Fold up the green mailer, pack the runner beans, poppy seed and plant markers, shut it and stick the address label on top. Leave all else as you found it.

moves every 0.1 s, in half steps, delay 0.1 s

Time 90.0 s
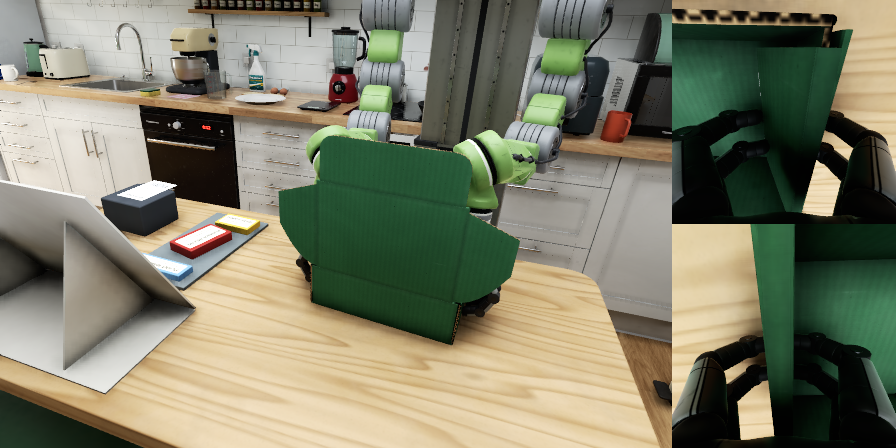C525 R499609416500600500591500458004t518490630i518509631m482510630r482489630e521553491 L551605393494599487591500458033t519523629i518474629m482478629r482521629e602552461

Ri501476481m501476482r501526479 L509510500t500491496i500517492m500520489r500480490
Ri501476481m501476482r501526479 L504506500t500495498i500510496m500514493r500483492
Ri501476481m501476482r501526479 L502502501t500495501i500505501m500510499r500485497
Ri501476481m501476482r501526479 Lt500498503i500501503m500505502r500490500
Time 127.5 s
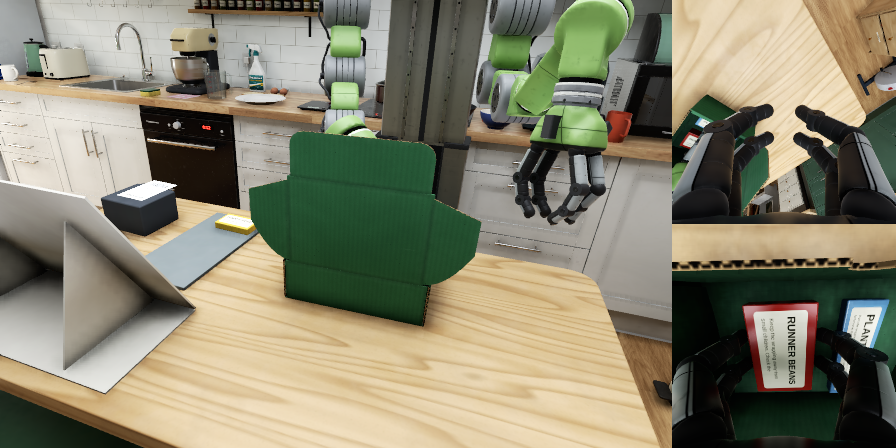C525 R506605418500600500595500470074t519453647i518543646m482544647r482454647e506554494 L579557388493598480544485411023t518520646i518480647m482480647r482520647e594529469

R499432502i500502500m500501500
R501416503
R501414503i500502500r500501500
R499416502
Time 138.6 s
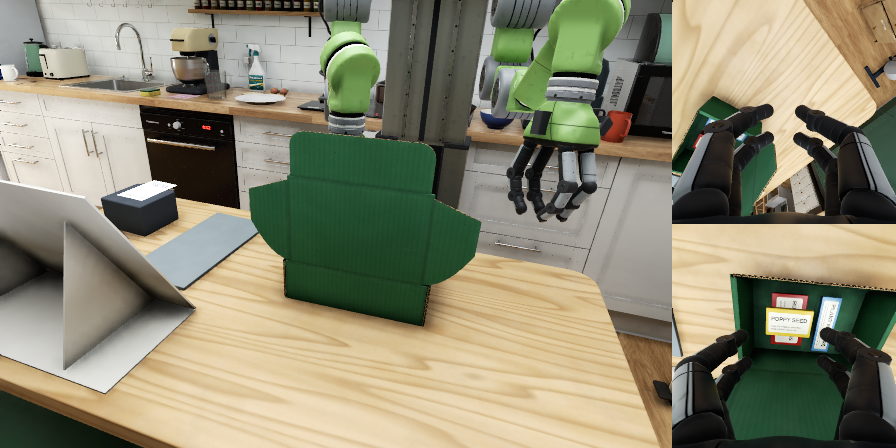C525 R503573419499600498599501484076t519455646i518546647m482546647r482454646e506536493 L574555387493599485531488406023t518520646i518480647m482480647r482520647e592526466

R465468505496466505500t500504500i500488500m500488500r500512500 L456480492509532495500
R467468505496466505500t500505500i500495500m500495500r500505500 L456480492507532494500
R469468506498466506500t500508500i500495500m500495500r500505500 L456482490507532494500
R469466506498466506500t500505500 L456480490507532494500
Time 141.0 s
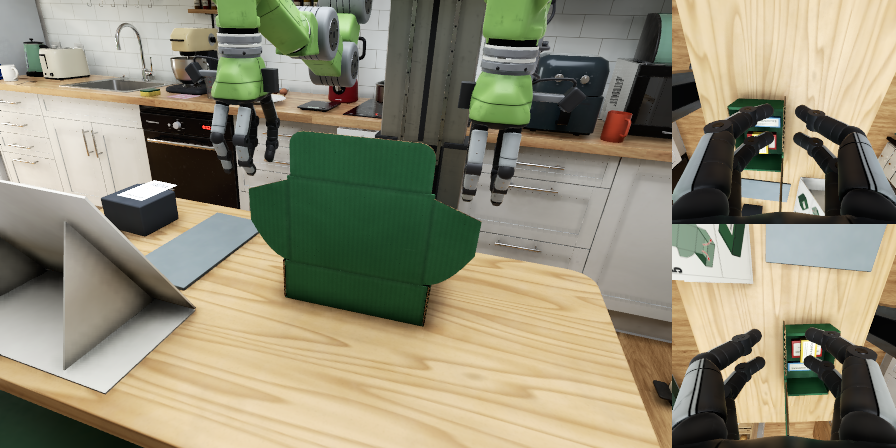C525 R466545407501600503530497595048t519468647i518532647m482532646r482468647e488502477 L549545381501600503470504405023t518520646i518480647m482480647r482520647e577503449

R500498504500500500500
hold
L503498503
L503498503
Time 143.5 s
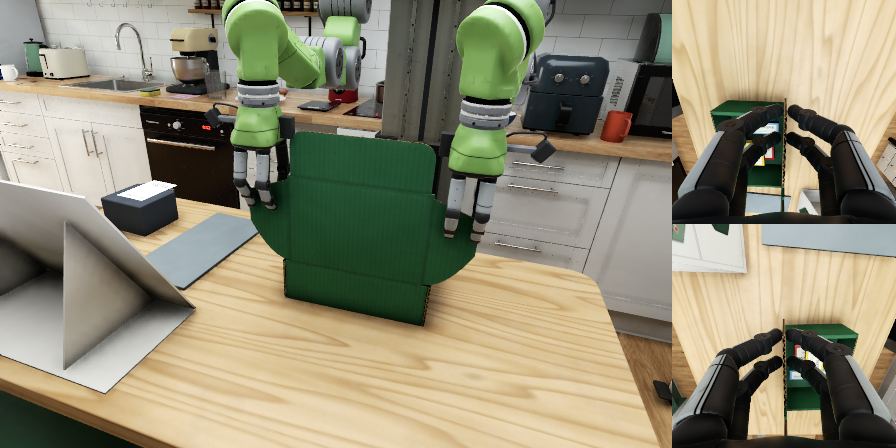C525 R471561406500600501530499595001t519492647i518509647m482510647r482491647e491515479 L546562383500600502470502405002t518511647i518492647m482490647r482510647e576516451

Rt500509495i500485492m500486493r500513493 L501498503t500494498i500509496m500507497r500492497
R501500503t500517490i500474484m500475485r500524485 Lt500487492i500521488m500518489r500480489
Rt500522487i500469480m500470481r500530480 Lt500480487i500532479m500528481r500470481
R502498505500512500500i500470481r500529482 L501498507500490500500t500479487i500533478m500529481r500470480
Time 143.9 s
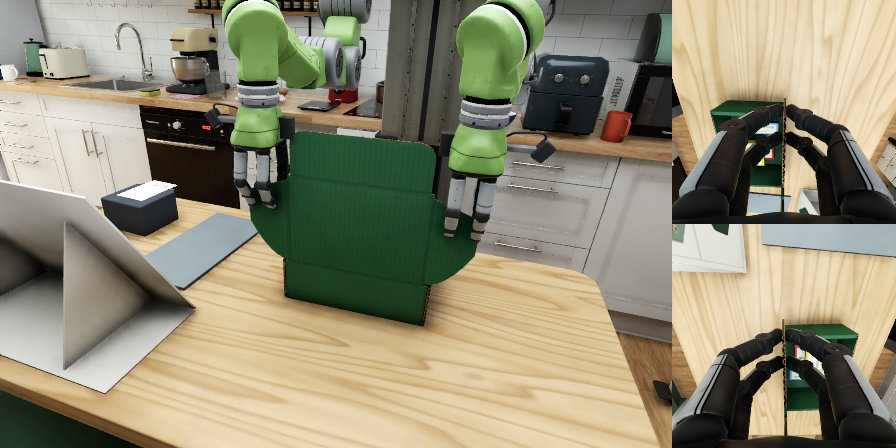C525 R471562406500600501530499595000t519493646i518507646m482507646r482494646e491515479 L546562383500600502470502405000t518508647i518494647m482493646r482508647e576516451

R505496513500530500500 L503496514498470499500i500531479r500471481
R509496519500544500500 L502496520498456499500i500531480r500471482
R511496520500548500500 L501496522500452500500
R514498519500548500500 L501498522500452500500
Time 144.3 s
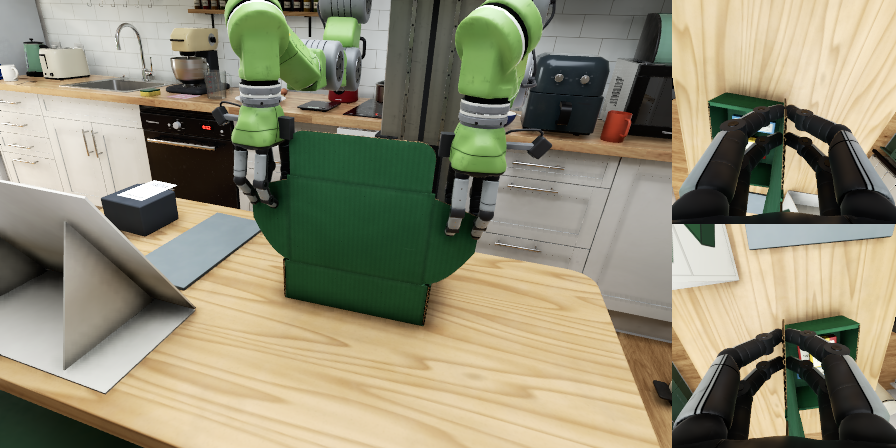C525 R472561408500600501548499588000t519494646i518507646m482507646r482494645e492517480 L546562385500600501489501401000t518507646i518495646m482494646r482506646e577518453

R514500517499548502500 L499498522500452500500
R515500515500548500500 L496498520500452500500
R516498513500548500500e505506509 L494498519500452500500
R516498513500548500500e507500509 L493498521500452500500
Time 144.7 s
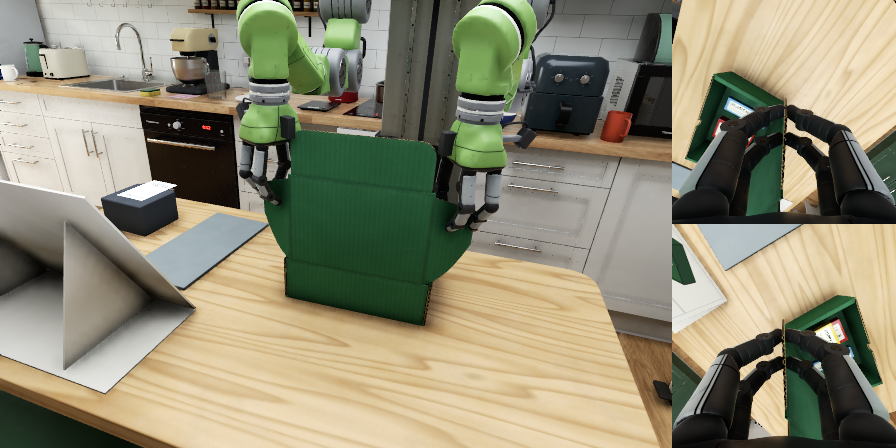C525 R475561411500600501576500565000t519494646i518506646m482507646r482494645e493520483 L546561389500600500525500403000t518507646i518495646m482494646r482507646e578521456

R519498512498548499500e507498509 L491498520500452500500
R519500511498550499500e508502508 L489498519500452500500
R519500511498548499500e509504508 L489500521497452501500
R521500511496546500500 L489500521497452503500
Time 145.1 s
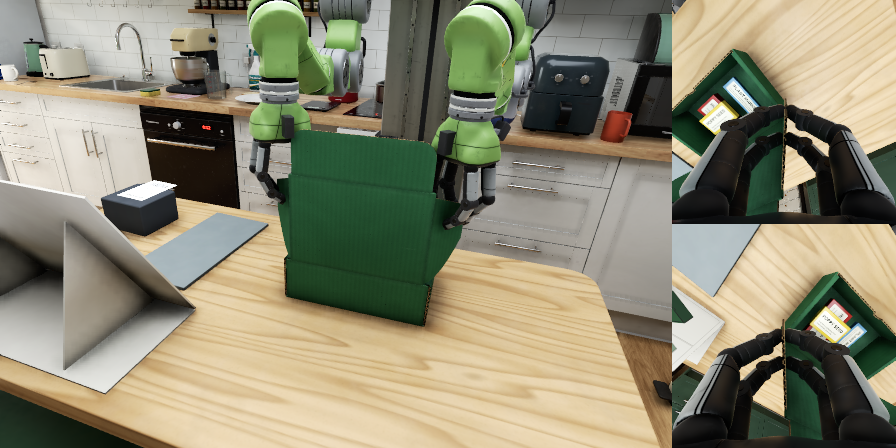C525 R478562413500600500595500532000t519494646i518506646m482507646r482494646e495521486 L544561393500600500559500419000t518507646i518495646m482494646r482507646e577524458

R522500514493548501500 L488500523494452504500
R522502514488548502500 L490502524491454505500
R523506517487546501500 L491504526489454506500
R523508518483542499500 L490506528485456509500
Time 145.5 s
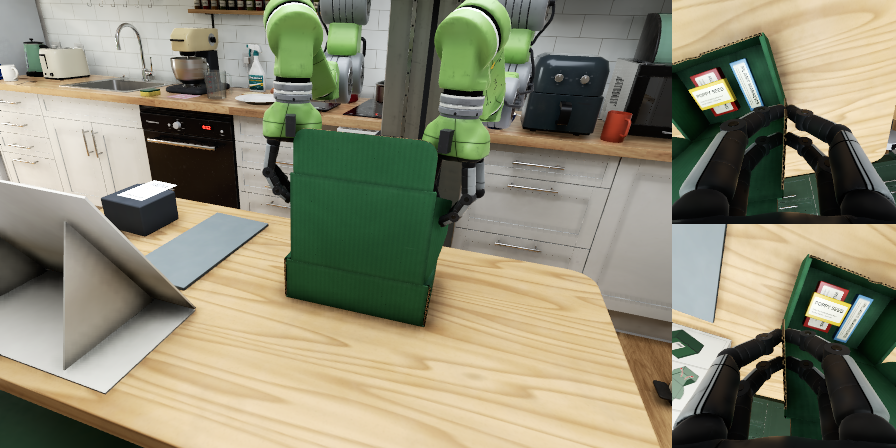C525 R483562415498600494600502497000t519494646i518506646m482507646r482494646e498526491 L542562397498600495584499445000t518507646i518495646m482494646r482507646e577531463

R524512521478540499500 L492510529482458512500
R523518523471536501500 L495516533477464514500
R520524528465528505500 L500522535469474517500
R518530534459518508500 L503526538462482516500
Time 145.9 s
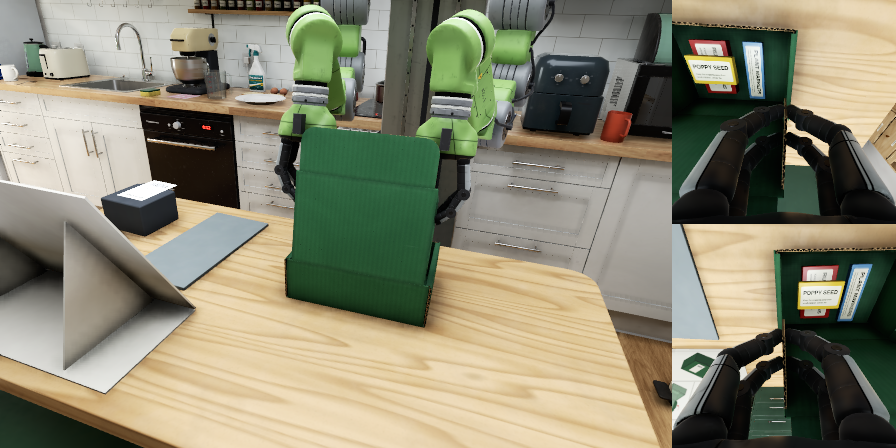C525 R487565419494598479594499466000t519494646i518506646m482507646r482494646e501539500 L540565402494598479596501474000t518507646i518495646m482494646r482507646e580544471

R515536537457510510500 L507532538458490517500
R513540536454504511500 L508536536456496516500
R510544533452502514500 L509540534454498515500
R509548530452500514500 L509542530454498515500
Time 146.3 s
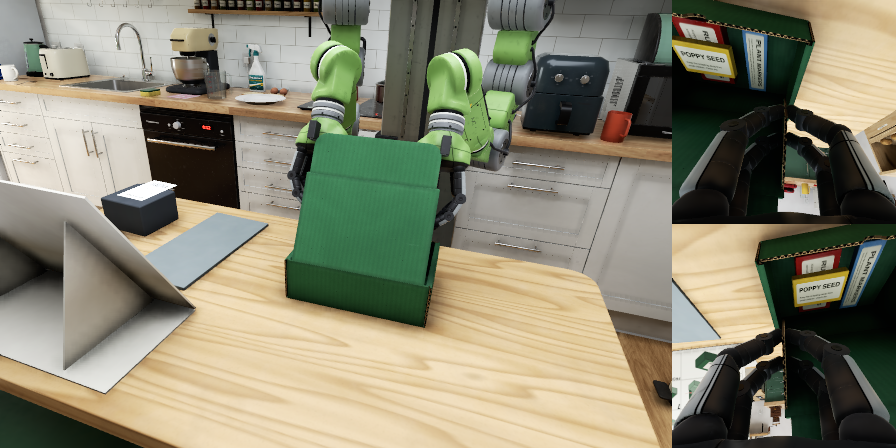C525 R491571425484585450591493459000t518494646i518506646m482507646r482494646e505556524 L541572409485585450598506481000t518507646i518495646m482494646r482507646e590562491

R507550525452500514500 L507544525453500517500
R505540518463500510500 L505534518462500512500
R504520511 L502516510482500507500
hold
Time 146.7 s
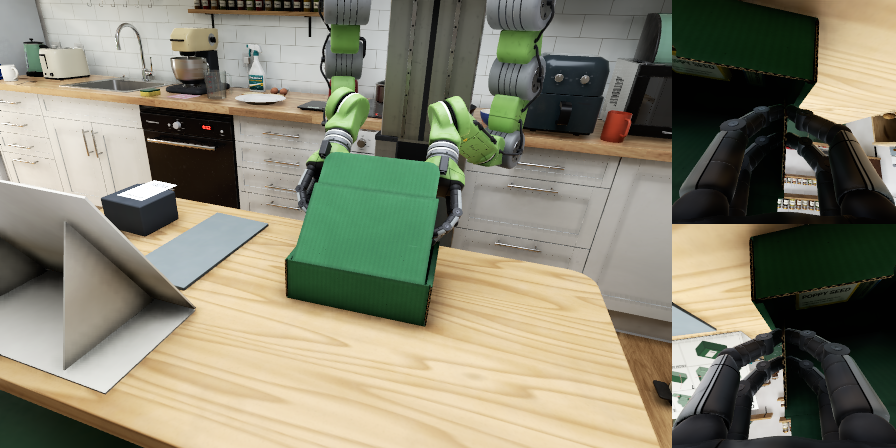C525 R492579430476563426592489461000t518494646i518506646m482507646r482494646e506562550 L543580414477563426597510479000t518507646i518495646m482494646r482507646e609566512

hold
hold
hold
R500502500499500502500
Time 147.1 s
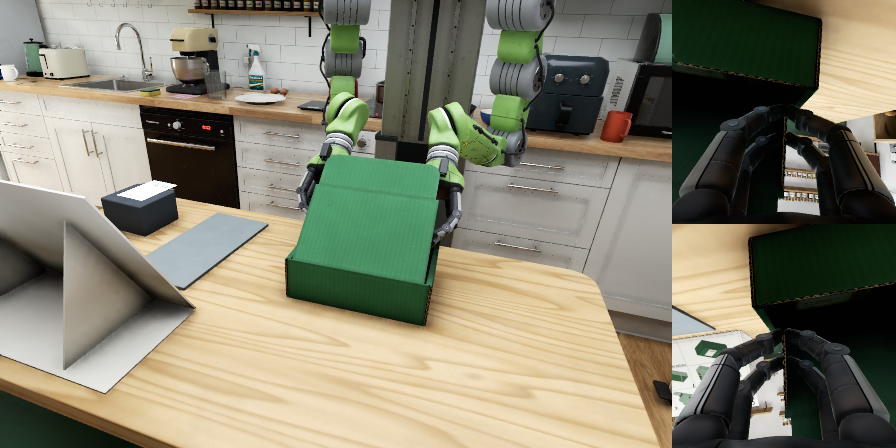C525 R492580430476562425592489462000t518494646i518506646m482507646r482494646e506562552 L543581414476562425597511479000t518507646i518495646m482494646r482507646e610565513

L500498500
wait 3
Rt500511495i500484492m500485493r500515493 Lt500489495i500517492m500515493r500485493
Rt500501500i500499500m500499500r500501500 Lt500499500i500501500m500501500r500499500
Rt500499500i500501500m500501500r500499500 Lt500501500i500499500m500499500r500501500
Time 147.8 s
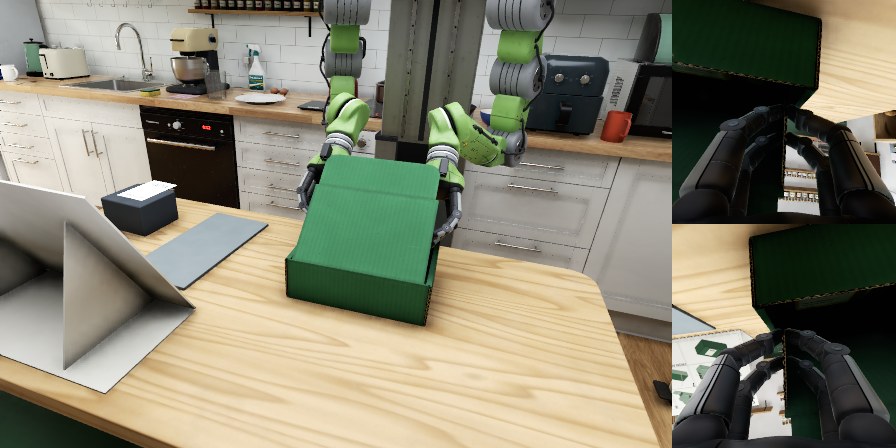C525 R492580430476562425592489462000t518493646i518507646m482507646r482494646e506562552 L543581414476562425597511479000t518508646i518494647m482494646r482507646e610565513

Rt500499500i500501500m500501500r500499500 Lt500501499i500499499m500499499r500501499
Rt500499499i500502499m500501499r500499499 Lt500501499i500498499m500499499r500501499
Rt500498499m500502499r500498499 Lt500502499i500497499m500498499r500501499
Rt500491500i500509501m500509500r500490500 Lt500508500i500490500m500491500r500508500
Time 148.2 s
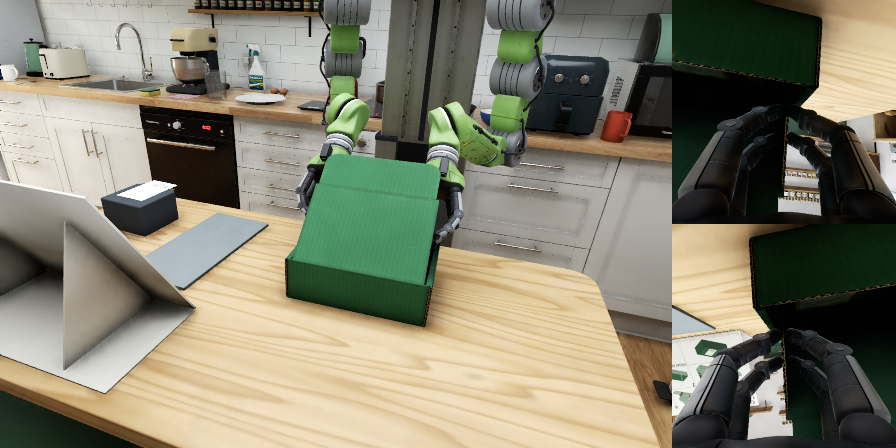C525 R492581430476562425592489462002t518490646i518509646m482510646r482492646e506562552 L543581414476561425597511479003t518511646i518492646m482492646r482510646e610565513

Rt500489500i500509501m500509501r500489501 Lt500510500i500489501m500490501r500510500
Rt500493501r500491501 Lt500506500r500509500
Ri500504500r500496500 Lt500501500r500504500
R503488508503500499500r500499500 L502488510503500499500r500501500
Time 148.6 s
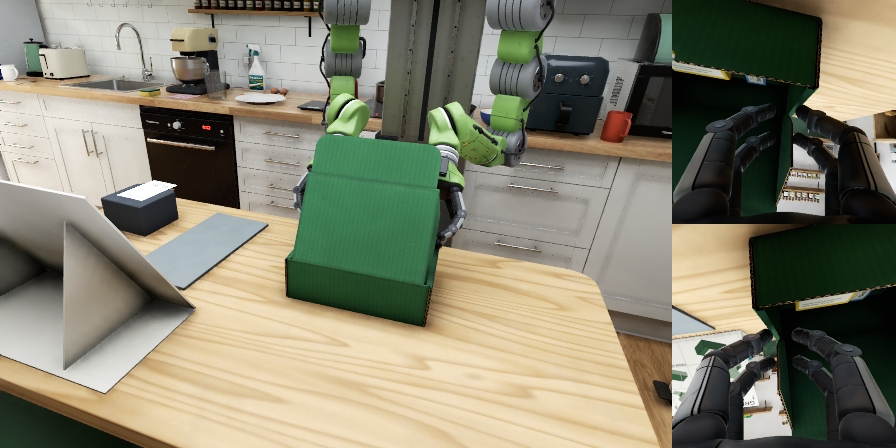C525 R492581430476562425592489462021t518480647i518517647m482518647r482481647e506562552 L543581414476562425597511479022t518520646i518482647m482482646r482520646e610565513

R508468523505500498500r500501500 L508466523506500496500r500499500
R510452533508500497500 L510452533510500498500
R510448537512500497500 L510450537512500497500
R510450533511492505500 L523456518514502493500
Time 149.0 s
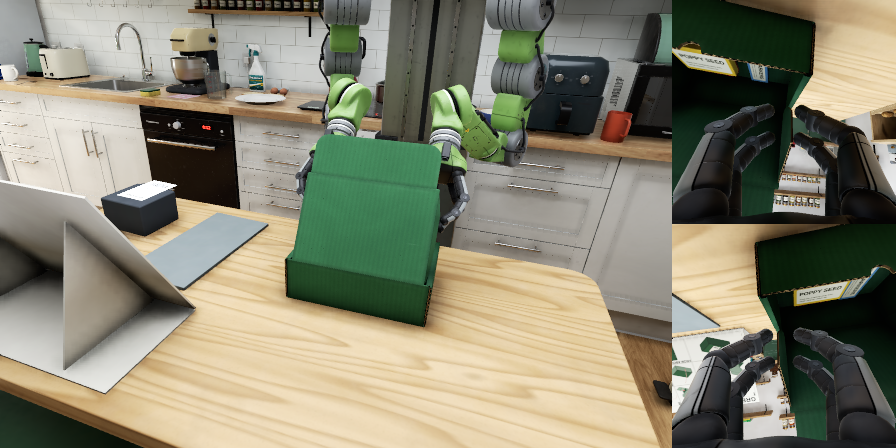C525 R494574435477566428592489461022t518481647i518519647m482519647r482481647e506560552 L544573419477566428597511479022t518519646i518481647m482482646r482520646e610565512

R508450523509480519500 L542466488519504491500
R506450516509472530500 L556474467524504489500
R505450513510470533500 L561474461527504488500
R506450511510470533500 L557476459527504488500
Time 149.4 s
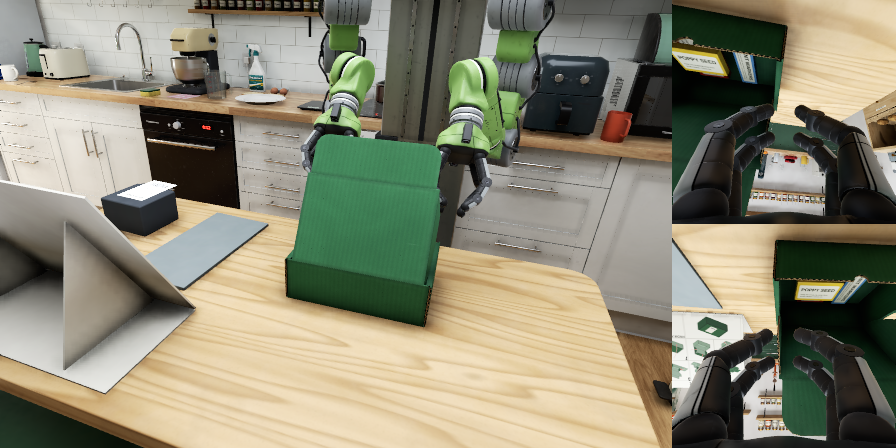C525 R496562440478567429597507476022t518481647i518519647m482519647r482481647e505558552 L554567416480577440597507477022t518519646i518481647m482482646r482520646e603564507

R510452511509470534500 L550482456525504487500
R515452506507470534500 L536490452524504489500
R522454501508470532500 L518500449522504490500
R524456495510470533500 L506508446522504490500
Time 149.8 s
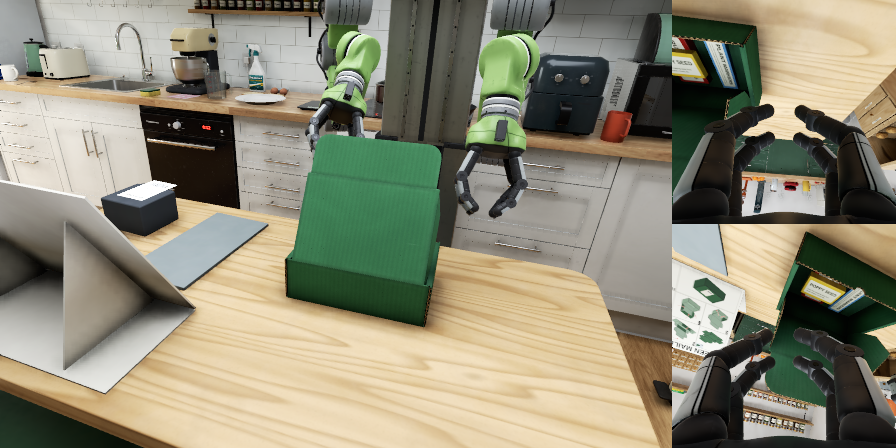C525 R498552442477566429595532500022t518481647i518519647m482519647r482481647e505555549 L563564407485589456597504475022t518519646i518481647m482482646r482520646e595559491

R525456493510470533500 L501510444522502490500
R527458494510470533500 L499510443519502491500
R528456495510470533500 L498512445518504493500
R527456494508470532500 L500514445520504494500
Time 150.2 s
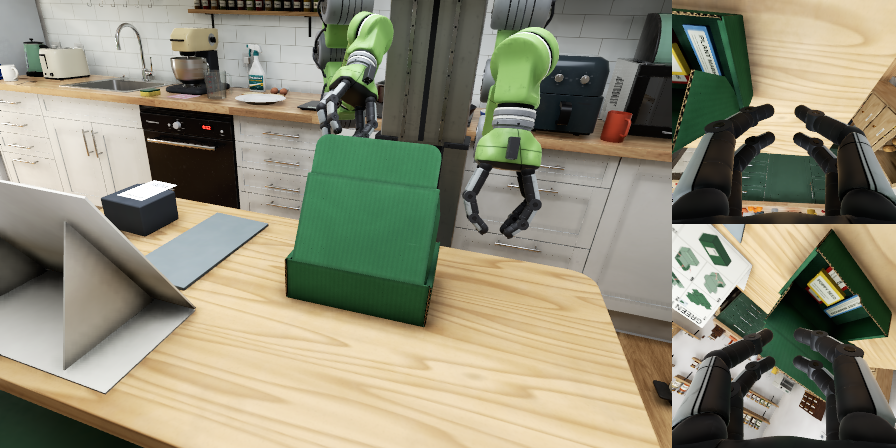C525 R504542440477566429581554524022t518481647i518519647m482519647r482481647e505551543 L563567394491595472596501473022t518519646i518481647m482482646r482520646e590551474

R527458492508468532500 L497514446520504494500
R527464488508470532500 L485524450521504496500
R526472481508470532500 L466538453523502503500
R523482473508470532500 L449550456523500508500
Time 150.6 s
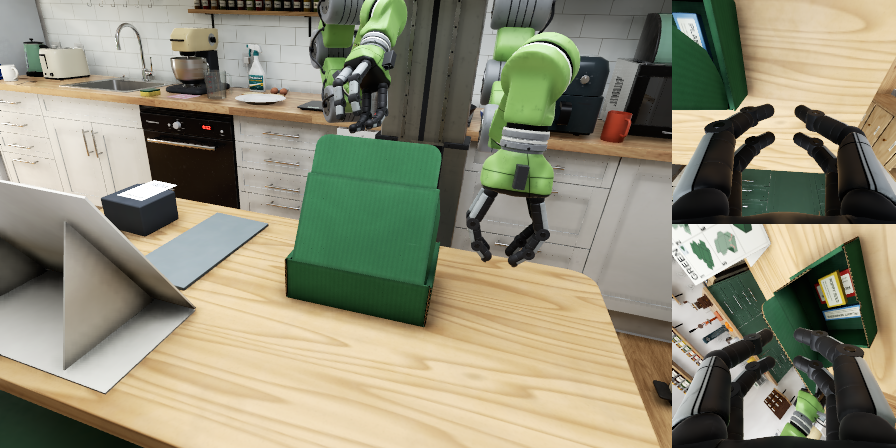C525 R510534437477566428558569544022t518481647i518519647m482519647r482481647e506546537 L560572383494599489595503470022t518519646i518481647m482482646r482520646e585543458

R521488466509472530500 L438558462522500510500
R521492466509474530500 L434564467523502512500
R521492468507474529500 L432564466522500514500
R515494476506478522500 L448548475516498513500
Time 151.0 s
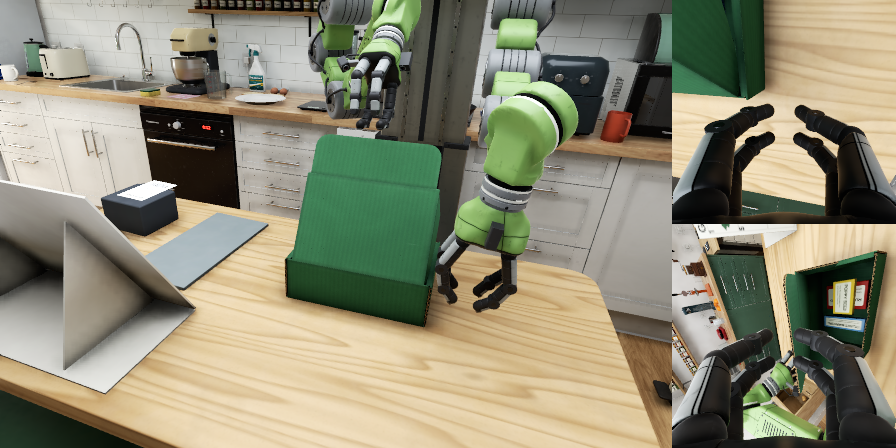C525 R514532429476566428529575559022t518481647i518519647m482519647r482481647e509542529 L547586374487599510594515471022t518519646i518481647m482482646r482520646e580536443

R508496491 L474520491
L493504501498500504500
hold
hold
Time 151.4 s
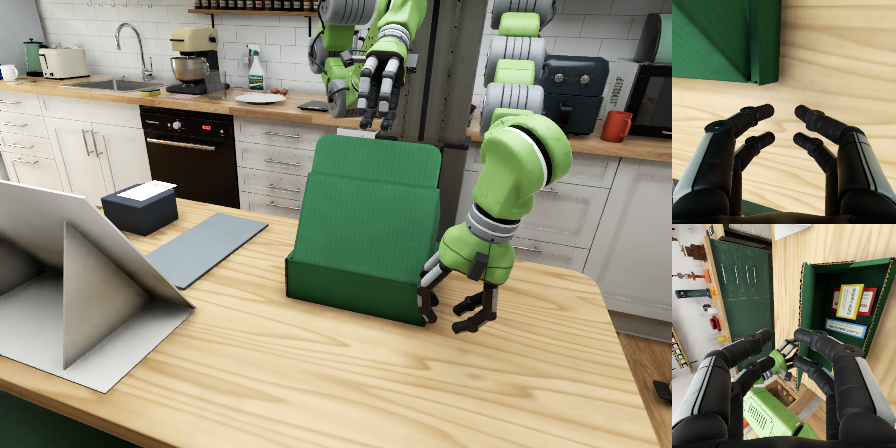C525 R516531427477566428520575563022t518481647i518519647m482519647r482481647e510540527 L541590372483597515594521472022t518519646i518481647m482482646r482520646e577530436

hold
hold
R498502499
Re499498502
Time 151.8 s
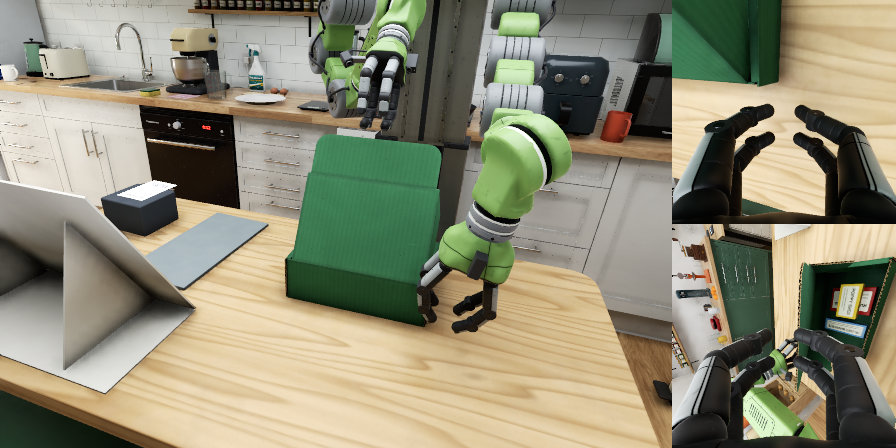C525 R516531427477566428520575563022t518481647i518519647m482519647r482481647e510541527 L541590372483597514594521472022t518519646i518481647m482482646r482520646e577530436

hold
L500498504
hold
R499502502 Lt500504500i500496500m500496500r500503500
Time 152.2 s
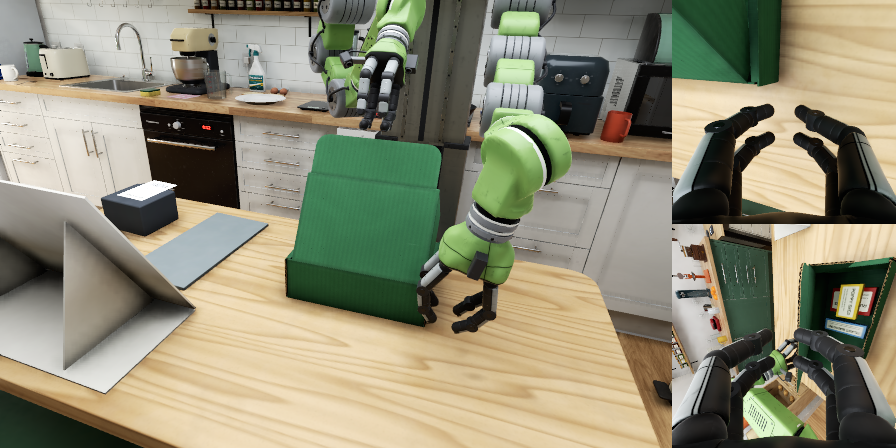C525 R516532427477566428520575563022t518481647i518519647m482519647r482481647e510540527 L541590372483597514594521472022t518519646i518481647m482482646r482520646e577530436

R500526496497502501500 Lt500509500i500491500m500490500r500508500
R500550489495504502500 Lt500514500i500486500m500486500r500514500
R496554483 Lt500516500i500483500m500483500r500517500
R493546482 Lt500517500i500482500m500482500r500518500
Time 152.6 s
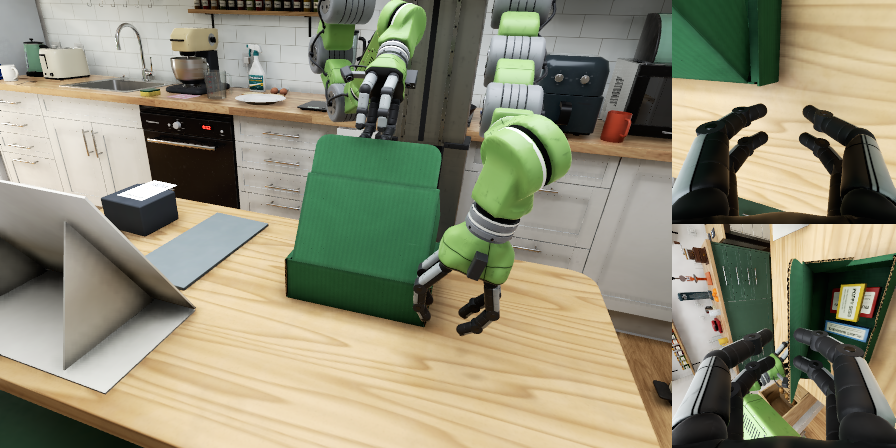C525 R516539425475564427520577561022t518481647i518519647m482519647r482481647e509543529 L541590372483597514594521472044t518531646i518470647m482471647r482530646e577530436

R496526489 Lt500517500i500482500m500482500r500518500
R498508499 Lt500517500i500482500m500482500r500518500
Lt500513500i500486499m500485500r500514500
Lt500508500i500491499r500509500
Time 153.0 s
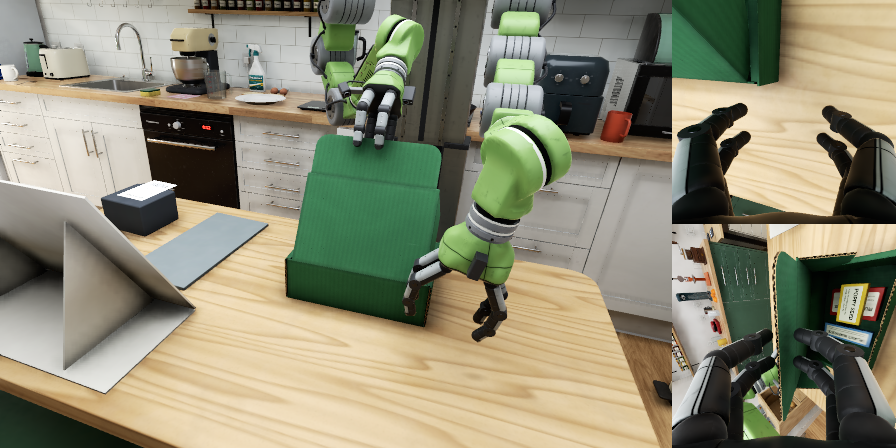C525 R515544422475564427520577561022t518481647i518519647m482519647r482481647e509546529 L541590372483597514594521472088t518553647i518448647m482448647r482552647e577530436

R501498503
Li500498500
R501498503
hold
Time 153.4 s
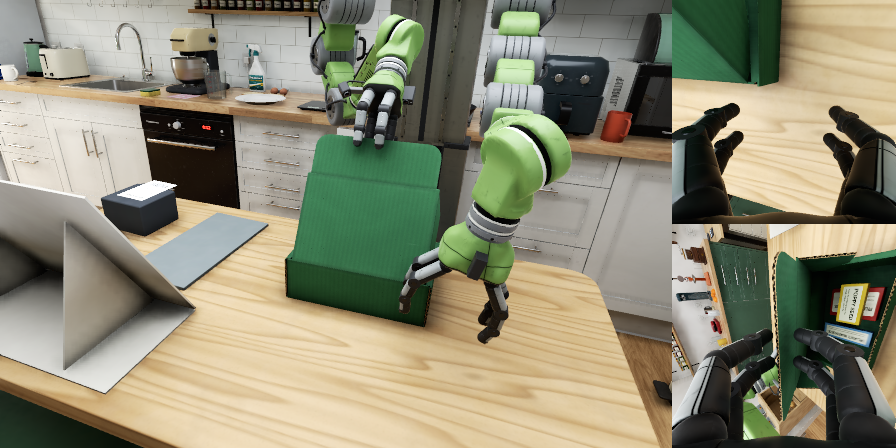C525 R515544422475564427520577561022t518481647i518519647m482519647r482481647e509546529 L541590372483597514594521472100t518558647i518442646m482442647r482558647e577530436

R501498503 L500496504
hold
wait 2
Rt500506500i500495500m500495500r500505500
hold
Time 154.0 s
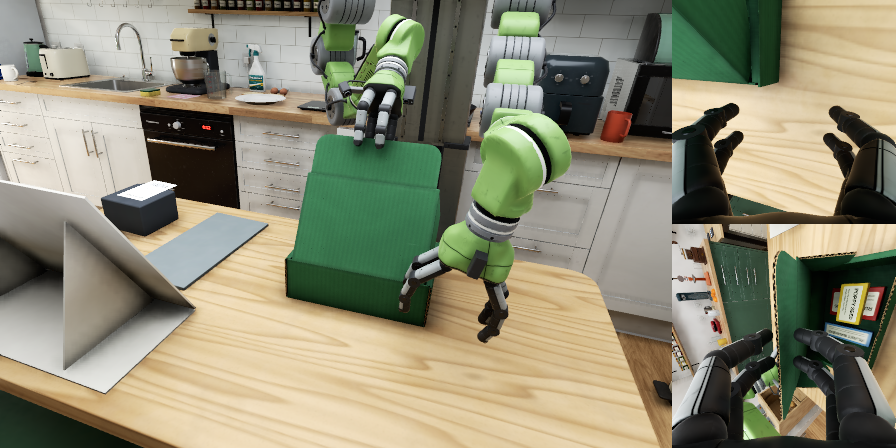C525 R515544422475564427520577561022t518481647i518519647m482519647r482481647e509546529 L541590372483597514594521472100t518558647i518442646m482442647r482558647e577530437

Rt500506500i500495500m500495500r500505500
Rt500506500i500495500m500495500r500505500 L501498503
Rt500506500i500495500m500495500r500505500
Rt500506500i500495500m500495500r500505500
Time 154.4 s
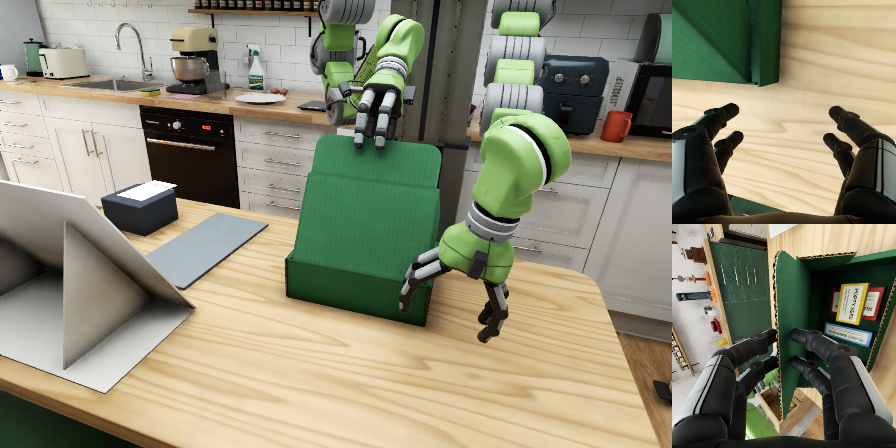C525 R515544422475564427520577561009t518488647i518513647m482513647r482487647e509546529 L541590372483597514594521472100t518558647i518442646m482442647r482558647e577530437

Rt500505500i500495500m500494500r500505500
Rt500501500i500495500m500499500r500505500
Rt500506497i500494497m500493497r500506497
Rt500514493i500482491m500481490r500517491
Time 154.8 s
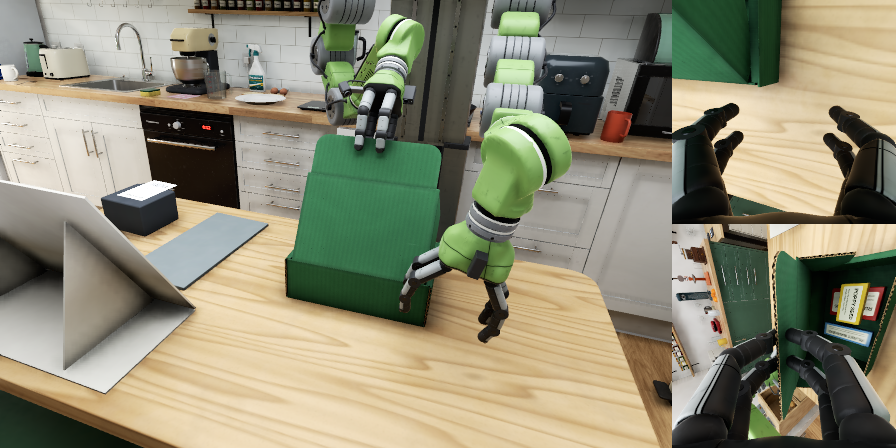C525 R515544422475564427520577561001t518492648i518509648m482510648r482492647e509546529 L541590372483597514594521472100t518558647i518442646m482442647r482558647e577530437

Rt500522488i500472483m500471483r500527483
Rt500523486i500470481m500469480r500529481
R503504512490500502500m500470481r500528482
R507514525473502508500
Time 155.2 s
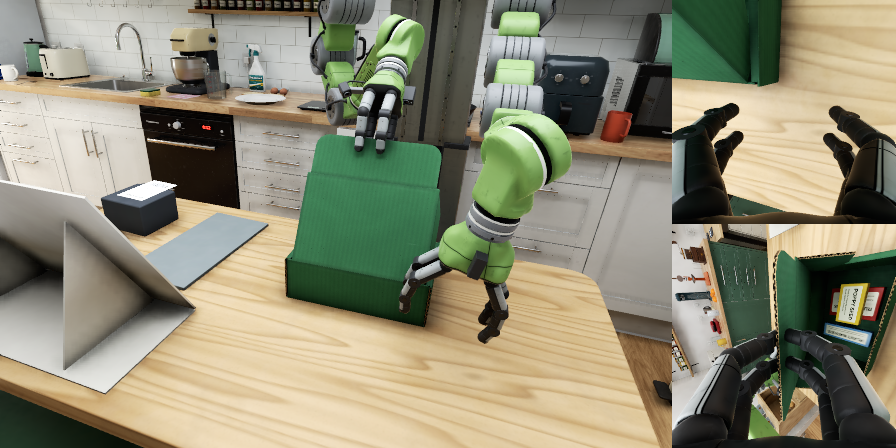C525 R515544422475563427520577560000t518494647i518507646m482507646r482494646e509546529 L541590372483597514594521472100t518558647i518442646m482442647r482558647e577530437

R509524534460502513500t500522487 L490498509
R510528537455500513500 L471500516
R511530535455500513500 L451502522500502500500
R510534533455500513500 L433504528500504500500
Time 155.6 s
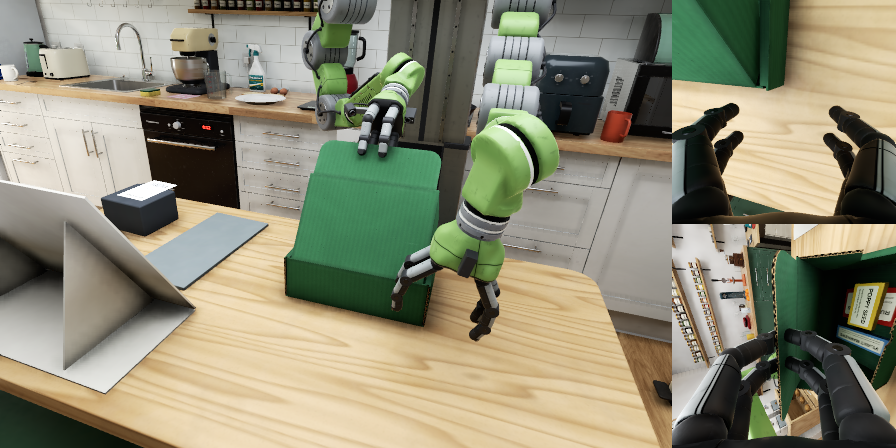C525 R517549429470538413512592536000t518494647i518507646m482507646r482494646e502553544 L537591374483597514594521472100t518558647i518442647m482442647r482558647e576530437

R507532525454498515500 L426508531
R504526515454498515500 L426510531
R504526511455500513500 L439508530
R505530509454500515500 L461504529
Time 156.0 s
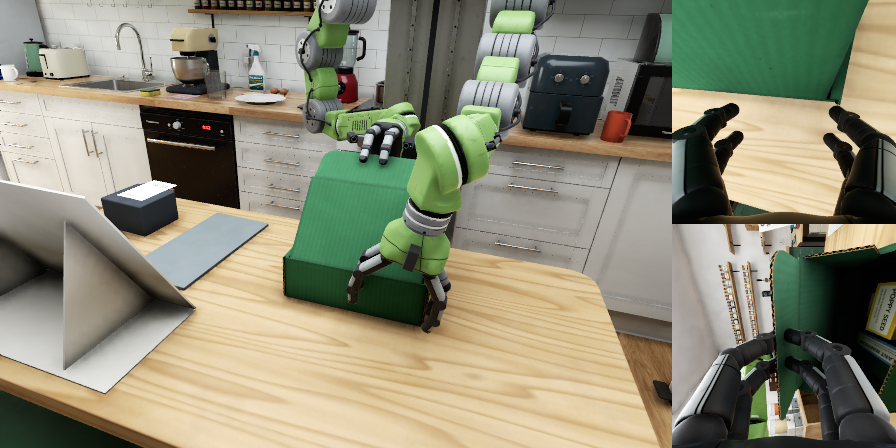C525 R518554433467505406502600505000t518494647i518507646m482507646r482493646e493557554 L521592380483597515593521470100t518558647i518442647m482442647r482558647e568530439

R505538504454500515500 L483502525
R503548499454500515500i500472483m500471483r500529482 L497500523
R501550492461498514500 L503500519
R499546482474498509500 Lt501498500
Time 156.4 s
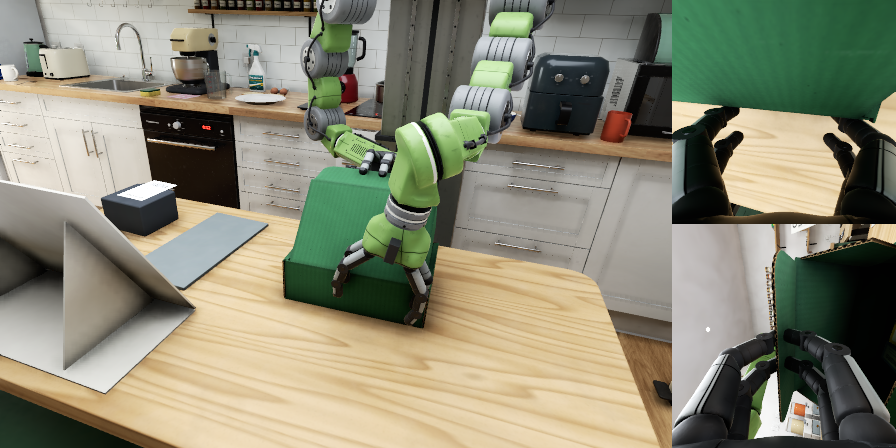C525 R518562434469471410490596473000t518494647i518507645m482506645r482493646e494562553 L517593385483598514593521470101t517560646i518442647m482442647r482558647e566533443

R495540472488500503500
R489534465
R491524470500500500500i500470481m500470481r500526484 Lt502497501
R496512485 Lt502496501i500498500
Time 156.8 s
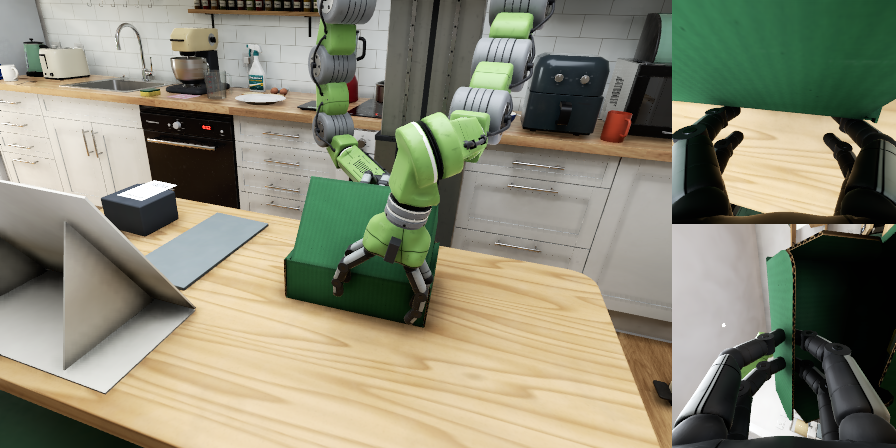C525 R517569428470461413488592463000t519496645i518509647m482509647r482495645e500565547 L517593385483598514593521470101t517560646i518443647m482442647r482558647e566533444

Rt500520489m500467479r500526485
hold
R500506496 Lt502496501
Rt500510495i500483491m500482491r500514494 Lt502495501
R500504500t499500500i500499500m500499500r500501500 Li500498500
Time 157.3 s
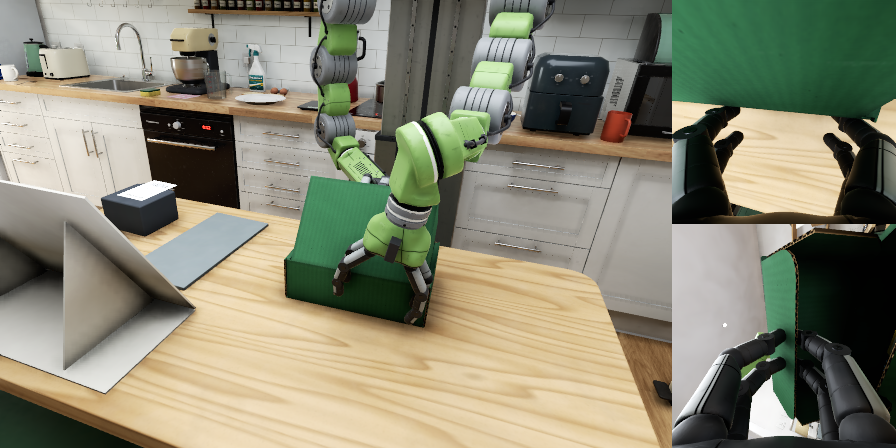C525 R516569427471461413488592463000t519496645i518509647m482509647r482494644e501565545 L517593385483598514593521469100t518559647i518443647m482442647r482558647e566533443

R502494505507502499500t500499500i500501500m500501500r500499500 Lt502495500i500497499
R504480511515502496500t500499500i500501500m500501500r500498500 L501500507
R510474533526500491500t500498500i500501499m500502499r500498500 Lt501496500
R518480569536500487500t500498499i500502499m500503499r500498500 Li500499500
